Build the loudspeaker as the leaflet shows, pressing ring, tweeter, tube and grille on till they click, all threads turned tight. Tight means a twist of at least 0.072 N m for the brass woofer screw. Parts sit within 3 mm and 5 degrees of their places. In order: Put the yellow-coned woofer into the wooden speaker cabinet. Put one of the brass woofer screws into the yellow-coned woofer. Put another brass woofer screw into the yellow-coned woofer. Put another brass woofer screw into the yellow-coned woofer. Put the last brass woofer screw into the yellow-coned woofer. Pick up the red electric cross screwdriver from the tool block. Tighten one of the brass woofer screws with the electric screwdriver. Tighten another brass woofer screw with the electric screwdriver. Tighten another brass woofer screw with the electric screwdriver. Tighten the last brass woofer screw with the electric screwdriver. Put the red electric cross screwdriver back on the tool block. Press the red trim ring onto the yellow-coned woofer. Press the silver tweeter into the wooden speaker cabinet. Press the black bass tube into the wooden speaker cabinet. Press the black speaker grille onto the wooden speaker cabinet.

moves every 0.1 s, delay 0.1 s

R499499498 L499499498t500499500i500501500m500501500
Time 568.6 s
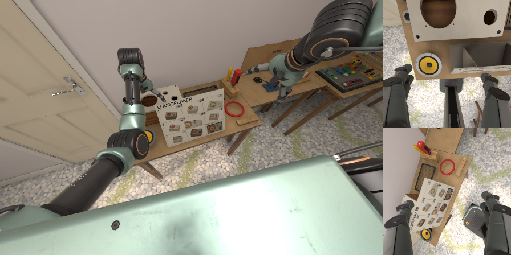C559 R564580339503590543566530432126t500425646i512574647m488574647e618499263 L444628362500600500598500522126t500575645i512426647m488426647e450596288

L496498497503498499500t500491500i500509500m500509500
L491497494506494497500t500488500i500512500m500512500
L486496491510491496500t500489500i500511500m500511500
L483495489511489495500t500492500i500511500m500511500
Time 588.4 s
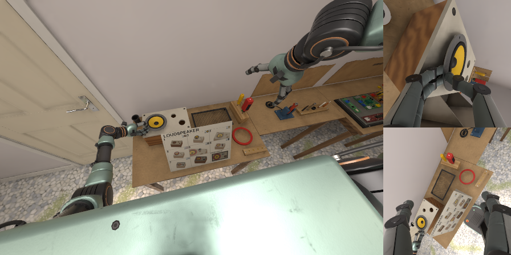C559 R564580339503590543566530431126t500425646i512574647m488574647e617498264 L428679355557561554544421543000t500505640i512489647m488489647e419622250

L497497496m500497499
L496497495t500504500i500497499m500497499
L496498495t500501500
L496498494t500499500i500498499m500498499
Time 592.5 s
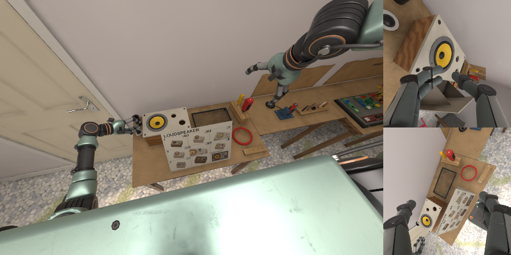C559 R562582342496591540554536424113t500434646i512564647m488564647e618500268 L421660348557561555544421543016t500517645i512484647m488483647e411622240

R489516528493526529500t500507500i500489500m500489500
R490517529493527530500t500506500i500489500m500489500
R493517530493528530500t500506500i500488500m500488500
R497516529493528529500t500507499i500489497m500489497
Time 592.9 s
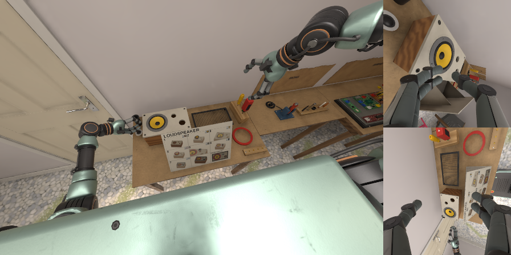C559 R557590356470588536499538408089t500444646i512550647m488550647e620507276 L421660348557561555544421543016t500517645i512484647m488483647e411622240

R500517529493529530500t500507500i500489493m500489493
R504518528494528529500t500508500i500488487m500488487
R508520526494529529500t500508498i500488487m500488487
R511520523494529529500t500509494i500489490m500489490
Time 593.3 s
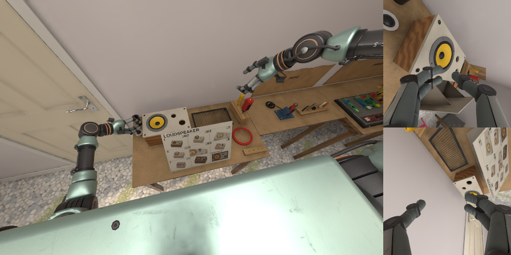C559 R557597368453577543454520414067t500451646i512536638m488536638e625520281 L421660348557561555544421543016t500517645i512484647m488483647e411622240

R513520519495528528500t500509491i500489496m500489496
R514519514496525525500t500511487i500490498m500490498
R511515508497519519500t500511489i500489500m500489500
R506508503498511511500t500509493i500495500m500495500
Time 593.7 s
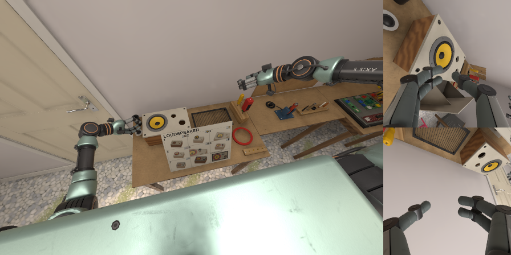C559 R562605376445561558422489438041t500465634i512523631m488523631e629534280 L421660348557561555544421543016t500517645i512484647m488483647e410622239

R503503500499506505500t500507497i500495500m500495500
R502502499500504504500t500506500
R502502498500504504500t500505500
R502502498499504504500t500507500
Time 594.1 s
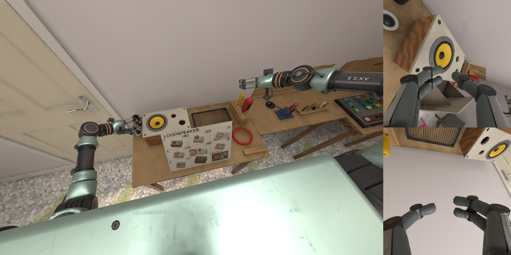C559 R564608378445556562418481446027t500474630i512518631m488518631e630537280 L421660348557561555544421543016t500517645i512484647m488483647e411622240

R503503498499504504500t500506500
R503503498500504505500t500506500
R503503498500505505500t500501499i500498499m500498499
R502502498499504504500t500506496i500494497m500494497
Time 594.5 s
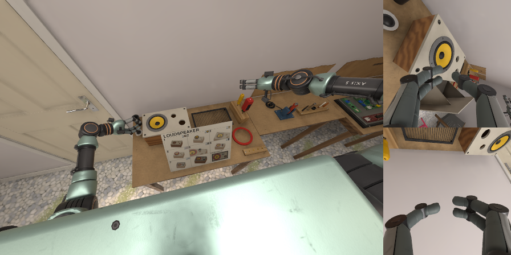C559 R565609378446553565417474451019t500481630i512517631m488517631e631540279 L421660348557561555544421543016t500517645i512484647m488483647e411622240

R502502498499504504500t500502499i500498499m500498499
R503501498500504505500t500506498i500496499m500496499
R503502498500505505500t500499502i500503502m500503502e501506498
R503503498499505505500
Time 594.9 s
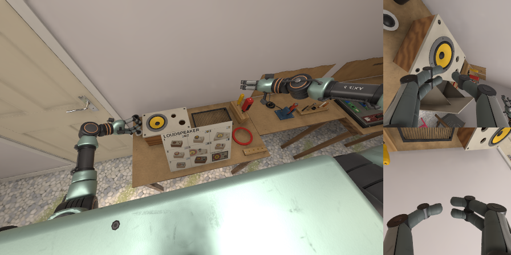C559 R567611378446550568416468457011t500485628i512513629m488513629e632543277 L421660348557561555544421543016t500517645i512484647m488483647e411622240

R504505497499507506500
R503505496499507508500
R503504495500507508500
R503505495500507508500
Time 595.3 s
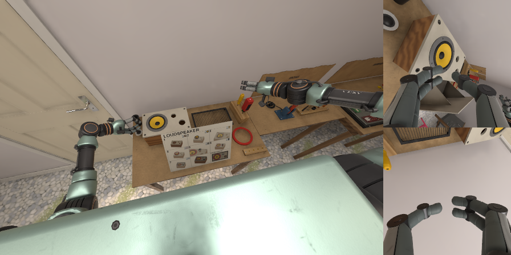C559 R568613378448546572415460465016t500483629i512516631m488516631e633550274 L421660348557561554544421543016t500517645i512484647m488483647e411622240

R503505496500507508500e503526486
R503505496499507508500e502528486
R502505496499507508500
R502506495499507508500
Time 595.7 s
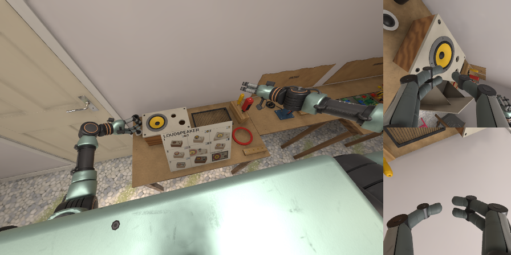C559 R569616377451541577418449475016t500483629i512516631m488516631e634560269 L421660348557561555544421543016t500517645i512484647m488483647e411622240

R501504495499507506500e500513493
R501501496500506505500e500504498
R500501496500505506500e500504497
R501502495500505506500e500506496
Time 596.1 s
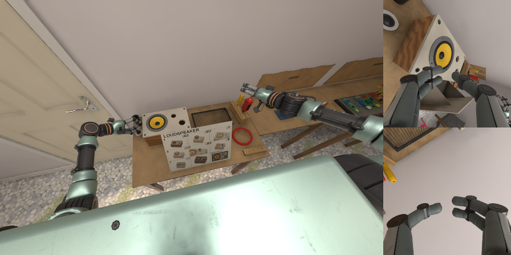C559 R570618377454537581420442482016t500483629i512516631m488516631e634565266 L421660348557561555544421543016t500517645i512484647m488483647e411622240

R501502495499505506500e500506495
R501501495499505506500e499507495
R501501495500505506500e499509494
R501501495500505506500e499510494
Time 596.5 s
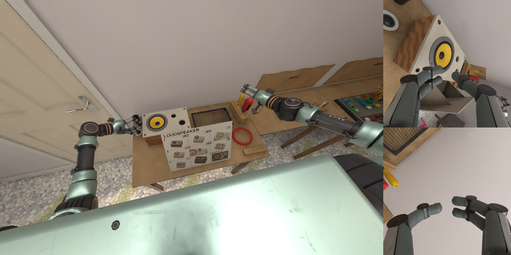C559 R570619376457534584425435488016t500483629i512516631m488516631e634568264 L421660348557561555544421543016t500517645i512484647m488483647e411622240

R501502496500505506500e499511493
R502503495499506506500e498512493
R507508494497513513500e496521487
R514514492494522523500e492534479
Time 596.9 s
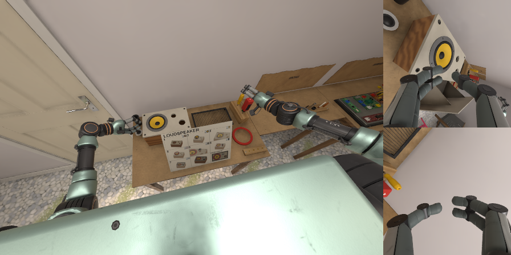C559 R571621375462531587430428495016t500483629i512516631m488516631e633574260 L421660348557561554544421543016t500517645i512484647m488483647e411622240

R520521490492528528500
R523524490491529529500
R524528490490528528500
R526532491488528529500
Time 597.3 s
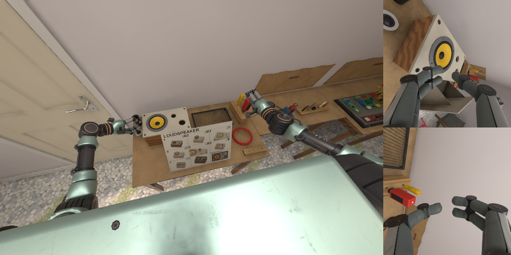C559 R580630372485532594468409526016t500483629i512516631m488516631e627590251 L421660348557561555544421543016t500517645i512484647m488483647e411622240

R525535490488529529500
R524536488488528527500
R524539486488529528500
R522538485489528527500
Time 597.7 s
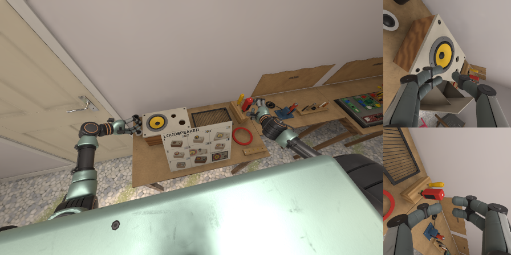C559 R591646367507547588522413544016t500483629i512516631m488516631e620599246 L421660348557561555544421543016t500517645i512484647m488483647e411622240

R521539484489529527500
R520539483489530527500
R519538482489531526500
R518537481490532525500
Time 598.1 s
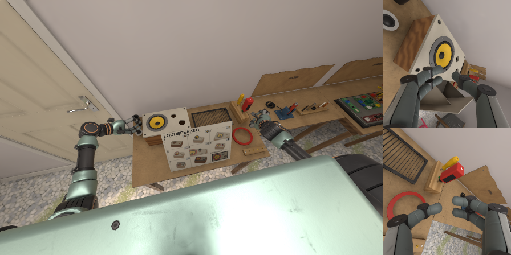C559 R600664361520566573571439536016t500483629i512516631m488516631e615605247 L421660348557561555544421543016t500517645i512484647m488483647e411622240

R516535480490533523500
R514533479491533522500
R511533477491534522500
R508531476491534521500
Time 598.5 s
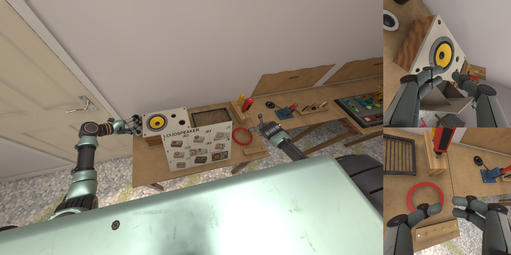C559 R607680352524582551596471501016t500483629i512516631m488516631e612608249 L421660348557561555544421543016t500517645i512484647m488483647e411622240

R504530475490535520500
R501530473489536519500
R497529473489536519500
R493528473489536517500
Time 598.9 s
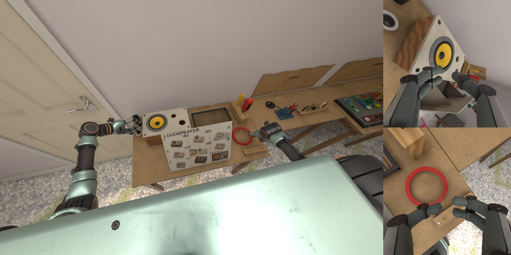C559 R608695340517596523586498449016t500483629i512516631m488516631e609611252 L421660348557561555544421543016t500517645i512484647m488483647e411622240

R489527474488535516500
R487527475488533515500
R488523481491524510500
R492518487494515506500
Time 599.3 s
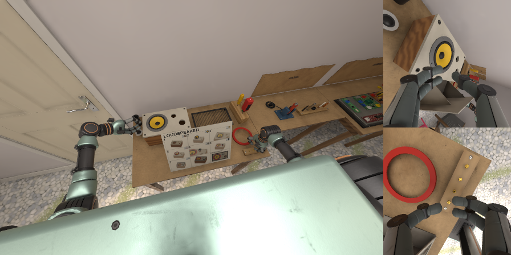C559 R604705330503600504556501417016t500483629i512516631m488516631e603615255 L421660348557561555544421543016t500517645i512484647m488483647e411622240

R495510493497507503500
R498503497
hold
hold
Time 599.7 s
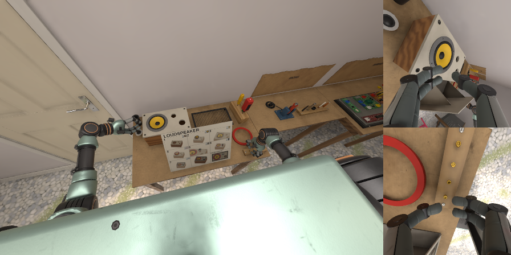C559 R602709328500600500548500412016t500483629i512516631m488516631e602616256 L421660348557561555544421543016t500517645i512484647m488483647e411622240

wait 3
R501499499
R501498499
hold
hold
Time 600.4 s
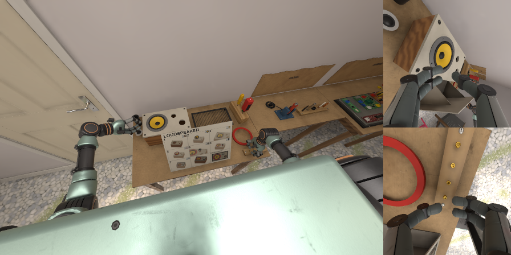C559 R602709328500600500549500413016t500483629i512516631m488516631e602616256 L421660348557561555544421543016t500517645i512484647m488483647e411622240

hold
R498506499
R496512499
R495515500
R497514500
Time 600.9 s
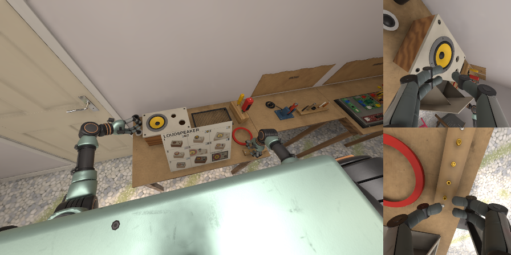C559 R601713328500600500549500413016t500483629i512516631m488516631e599618257 L421660348557561555544421543016t500517645i512484647m488483647e411622240

R499513499
R500511499
R500509499
R500507499
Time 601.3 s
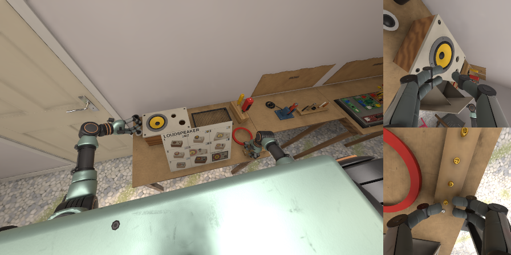C559 R601718328500600500549500413016t500483629i512516631m488516631e595619259 L421660348557561555544421543016t500517645i512484647m488483647e411622240

hold
hold
hold
R500503499
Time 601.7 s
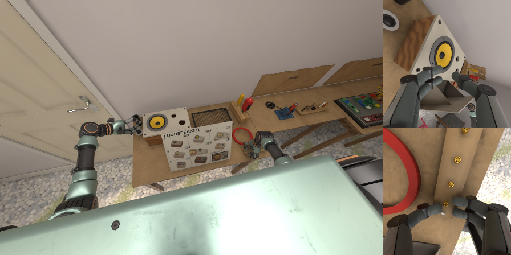C559 R601719328500600500549500413016t500483629i512516630m488516630e595620260 L421660348557561555544421543016t500517645i512484647m488483647e411622241

Rt500499501
Ri500501501
Rm500501501
Rt500499502
Rm500501502
R500502499i500501502
R501501499
R501500500t500498502
R501499500
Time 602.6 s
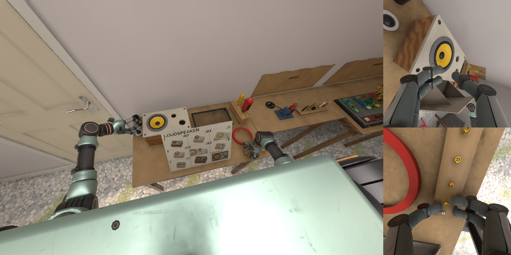C559 R601718328500600500549500413017t500483630i512517631m488517631e595620260 L421660348557561555544421543016t500517645i512484647m488483647e411622240

L500499499
hold
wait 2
Rt500505500i500494500m500494500
Rt500505499i500494499m500494499
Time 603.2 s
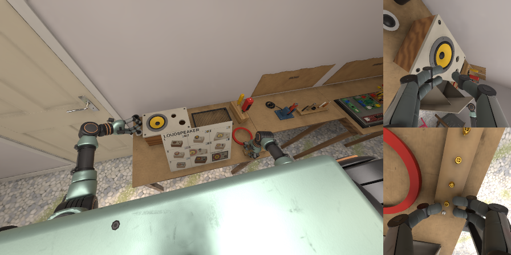C559 R601718328500600500549500413016t500483630i512516631m488516631e596619260 L421660348557561555544421543016t500517645i512484647m488483647e411622240

Rt500505499i500494499m500494499
Rt500504499i500494499m500494499
R500499499t500503500i500495500m500495500
Rt500503500i500495500m500495500
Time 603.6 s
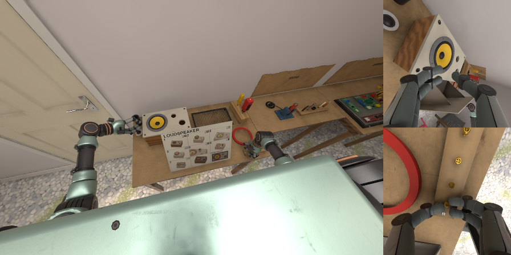C559 R601718328500600500549500413004t500488629i512509631m488509630e595619260 L421660348557561555544421543016t500517645i512484647m488483647e411622240

Rt500498500i500501500m500495500
Rt500500499i500499499m500501500
hold
Rt500502499i500498499m500501499
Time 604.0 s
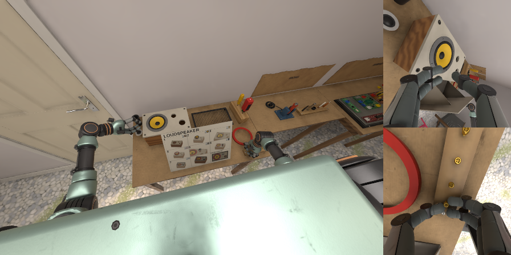C559 R601718328500600500549500413003t500488629i512509631m488507631e595619260 L421660348557561555544421543016t500517645i512484647m488483647e411622240

hold
Rm500499500
hold
R500496499
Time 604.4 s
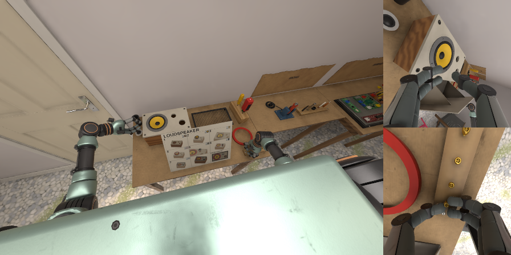C559 R601718328500600500549500413002t500488629i512509631m488507630e595619260 L421660348557561555544421543016t500517645i512484647m488483647e411622240

R500491499t500501500
R500486499
R499482499
R497478504501495500500
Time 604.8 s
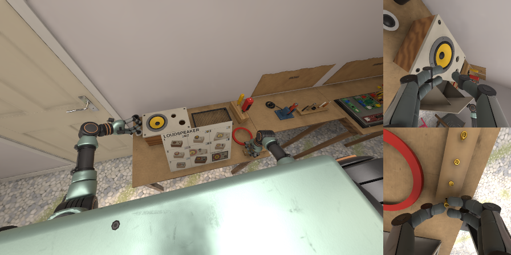C559 R601712328500600500549500413002t500488629i512509631m488507630e598618257 L421660348557561555544421543016t500517645i512484647m488483647e411622240

R493473514501488500500
R488471524500480501500
R485472533500474501500
R483474539500470501500
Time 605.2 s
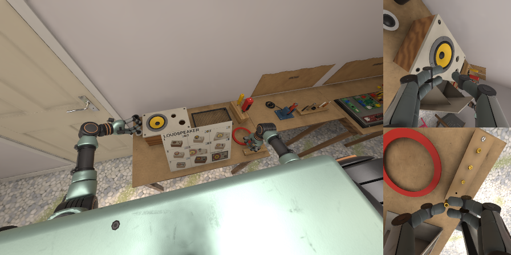C559 R596702338499600501570501429002t500488629i512509631m488507630e599617262 L421660348557561555544421543016t500517645i512484647m488483647e411622240

R484476540499470502500
R486475541499470503500
R487473544499469503500
R487474543499469502500
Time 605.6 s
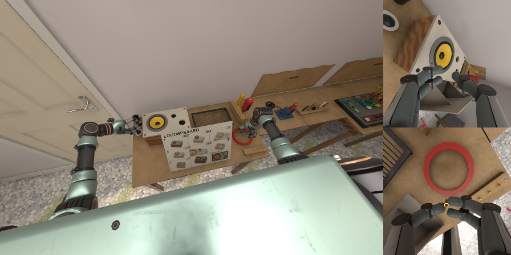C559 R590692356496600498594503466002t500488629i512509631m488507630e591616279 L421660348557561555544421543016t500517645i512484647m488483647e411622240

R486473542498469501500
R482472540499469501500
R477470535500469500500
R473470529501469499500
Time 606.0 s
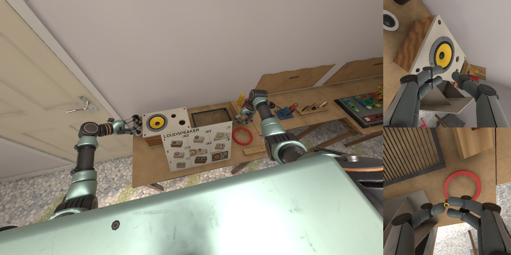C559 R583681372496600495599505510002t500488629i512509631m488507630e581610296 L421660348557561555544421543016t500517645i512484647m488483647e411622239

R468468525502469498500
R466469521503471498500
R465470517504472498500
R469474512504476498500
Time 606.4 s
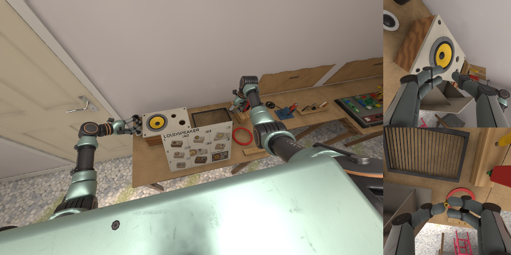C559 R569668382500600498586501551002t500488629i512509631m488507630e570606304 L421660348557561555544421543016t500517645i512484647m488483647e411622239

R476481507503483499500
R486488503502490500500
hold
hold
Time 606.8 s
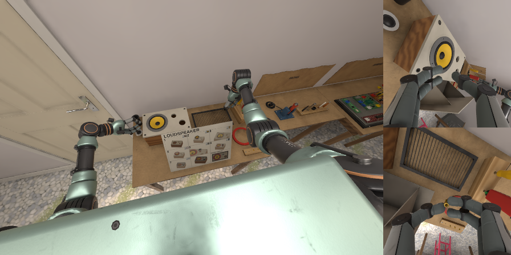C559 R562663385502600501576498565002t500488629i512509631m488507630e567607304 L421660348557561555544421543016t500517645i512484647m488483647e411622239

hold
hold
B500500503
B500500512
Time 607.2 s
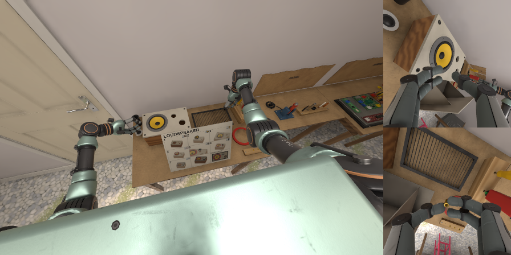C559 R562663385501600501576498565002t500488629i512509631m488507630e567607304 L421660348557561555544421543016t500517645i512484647m488483647e411622239

B500500526
B500500540
B500499551
B500499562
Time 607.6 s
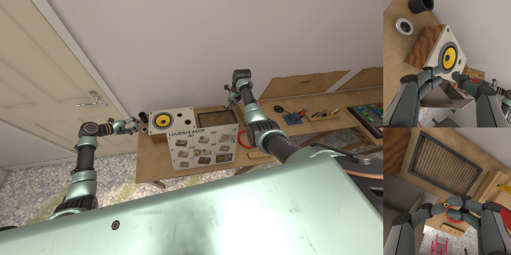C559 R562663385501600501576498565002t500488629i512509631m488507630e566607304 L421660348557561555544421543016t500517645i512484647m488483647e411622239

B500499570
B501500576
B501500576
B500500575
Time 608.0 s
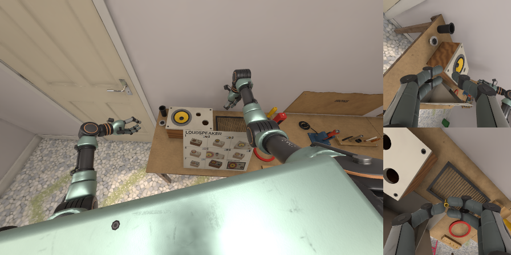C559 R562663385502600501576498565002t500488629i512509631m488507630e567607304 L421660348557561555544421543016t500517645i512484647m488483647e411622239

B499500574
B500499566
B500499558
B500500549
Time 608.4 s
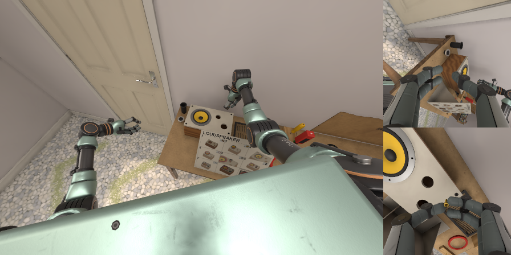C559 R562663385502600501576498565002t500488629i512509631m488507630e568607303 L421660348557561555544421543016t500517645i512484647m488483647e411622241

B500500537
R500499499 B500500523
hold
hold
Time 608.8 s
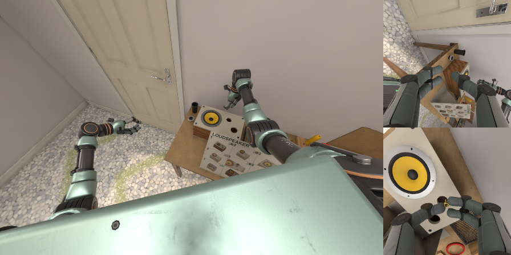C559 R562663385502600501576498565002t500488629i512509631m488507630e567607304 L421660348557561555544421543016t500517645i512484647m488483647e411622239

hold
hold
hold
hold
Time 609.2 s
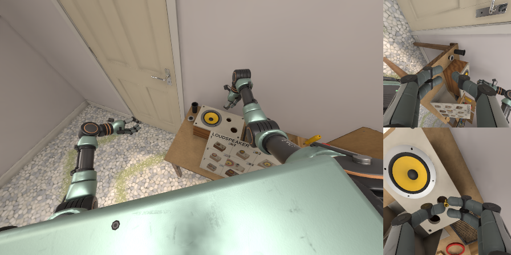C559 R562663385501600501576498565002t500488629i512509631m488507630e566607304 L421660348557561555544421543016t500517645i512484647m488483647e411622239

R500499499 L500500499
R500505499e499504502 L500505499e500506502
R500513498e499513502 L500513499e500514502
R500520498e499520501 L500519499e500520502
